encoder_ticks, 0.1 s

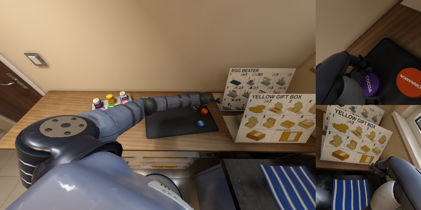R joints 58 105 -32 132 -86 73 -146, 379 -381 370, 0 0 -100, 100 0 0, 96, tips 15 -12 123, 21 106 124, 4 106 125, -13 107 122, -28 104 102. L joints 55 10 -66 62 16 -78 79, 670 89 23, 0 0 -100, -88 -47 0, 54, tips 15 -12 125, 24 -81 125, 7 -81 126, -10 -40 66, -21 -39 59. Torso joints 837. Base. Head 34 50. Camera 114 42 634, 53 35 -77, 55 -83 0
2710,3241,1681,3544,1067,2881,389,96,15,-12,123,21,106,124,4,106,125,-13,107,122,-28,104,102,2674,2159,1297,2753,2229,1159,2944,54,15,-12,125,24,-81,125,7,-81,126,-10,-40,66,-21,-39,59,837,0,0,2048,2429,2621

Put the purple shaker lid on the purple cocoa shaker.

2710,3241,1682,3545,1067,2881,389,96,15,-12,123,21,106,124,4,106,125,-13,107,122,-28,104,102,2674,2160,1298,2754,2229,1159,2944,48,15,-17,125,24,-76,125,7,-76,126,-10,-40,65,-21,-39,59,837,0,0,2048,2429,2621
